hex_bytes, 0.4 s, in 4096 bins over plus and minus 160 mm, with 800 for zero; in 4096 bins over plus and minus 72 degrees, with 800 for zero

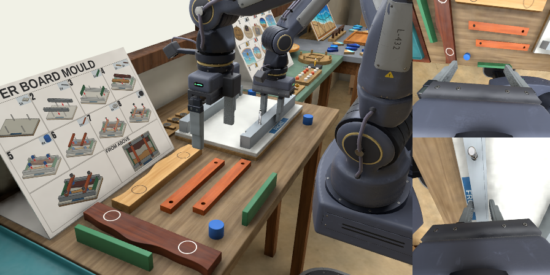R 192 464 1064, 0 100 0, -87 0 50, 36. L 16 323 675, 0 100 0, 50 0 86, 110. Base. Camera 515, 0 45 89, 100 0 0

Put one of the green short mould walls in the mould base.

7F57FD50D800800800ACF74F8AC8EA8007FC9CE5AA800800800
